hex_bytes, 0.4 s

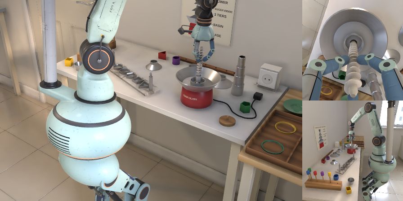R 212 613 1363, -2 100 -1, 60 2 80, 17, tips 0 -15 146, 14 9 146, -15 9 146. Base. Camera 828, 0 52 86, 100 0 0

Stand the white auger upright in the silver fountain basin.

8018007F5800800800D0A8007488338E187585C71187285B800800800
